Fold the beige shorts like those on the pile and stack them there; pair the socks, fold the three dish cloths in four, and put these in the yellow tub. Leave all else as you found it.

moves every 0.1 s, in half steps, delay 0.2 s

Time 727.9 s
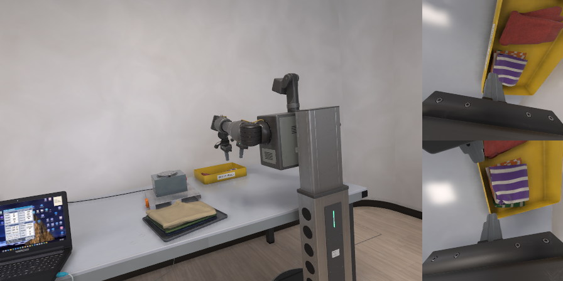C507 R548600729482598512465483592000e606572668 L521600718505598521465482592000e511524644

R506494492511502501540 L501494487501500503540
R513490482518502499540 L503490479503500508540
R519486474524502500540 L505486469504500511540
R523484469526502501540e536564484 L507482461505498513540e464472479
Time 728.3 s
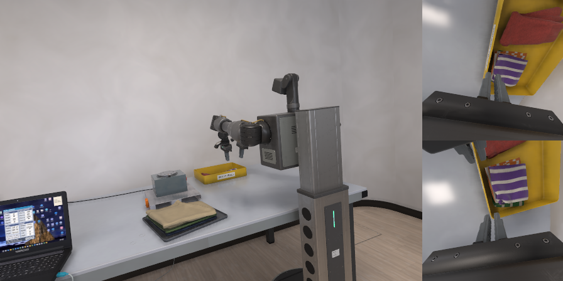C507 R548599728482597515465480592016e606575666 L521600717504598521465482592016e509523643

R527486466526502501540 L507480457505498513540e468468479
R528486462526502501540 L508482455503500512540e473462477
R532486464527504499536 L507484452504500511536e479462479
R535484463528502502500 L508484449505500509500e476462476
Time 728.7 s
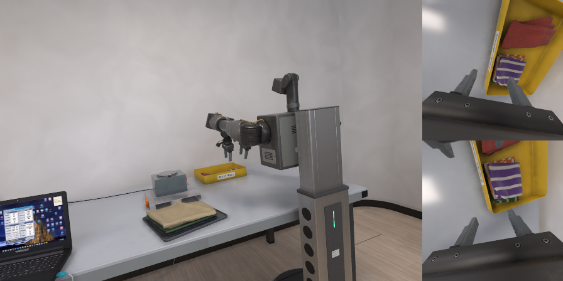C507 R553596722482593532467464587074e613588663 L522597710496597524467476591074e502518639

R538484460526502506500 L507484446507500508500e471462471
R542482458524500509500 L505482443509500504500e470466470
R544482457523500508500 L504482438509500504500e463470465
R540486461520500509500 L502486444509500504500
